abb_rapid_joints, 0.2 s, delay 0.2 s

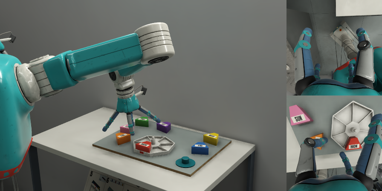R joints 85 122 -110 134 79 -62 -147, 252 -520 81, 8 -14 -99, -99 5 -9, 47, tips 0 -30 123, 95 0 109, 0 31 123, -96 0 109. L joints 107 19 -63 88 -74 101 4, 351 -52 282, 0 0 -100, 0 -100 0, 126, tips 0 73 123, 73 0 123, 0 -73 123, -73 0 123. Torso joints 463. Base. Camera -1050 -451 621, 95 -8 -31, -9 -100 -3
T_ROB_R: MoveAbsJ [85.4,122.3,-110.1,133.9,78.8,-61.9,-146.6], vmax, fine, tool0;
T_ROB_R: g_MoveTo 47.4;
T_ROB_R: Set_thumb [0.0,-30.1,122.9];
T_ROB_R: Set_index [95.1,0.0,109.4];
T_ROB_R: Set_middle [0.0,30.7,123.5];
T_ROB_R: Set_ring [-95.8,0.0,109.0];
T_ROB_L: MoveAbsJ [107.2,19.4,-62.7,87.7,-74.1,100.6,3.9], vmax, fine, tool0;
T_ROB_L: g_MoveTo 126.1;
T_ROB_L: Set_thumb [0.0,72.7,123.1];
T_ROB_L: Set_index [72.8,0.0,123.1];
T_ROB_L: Set_middle [0.0,-72.8,123.1];
T_ROB_L: Set_ring [-72.8,0.0,123.1];
Set_torso [463.0];
Set_base [0.0,0.0,0.0];

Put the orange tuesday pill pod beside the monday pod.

T_ROB_R: MoveAbsJ [83.5,114.4,-107.4,133.5,76.2,-56.6,-170.0], vmax, fine, tool0;
T_ROB_R: g_MoveTo 47.1;
T_ROB_R: Set_thumb [0.0,-30.0,122.8];
T_ROB_R: Set_index [96.3,0.0,108.2];
T_ROB_R: Set_middle [0.0,31.2,123.4];
T_ROB_R: Set_ring [-96.1,0.0,109.0];
Set_base [-0.2,0.0,0.0];
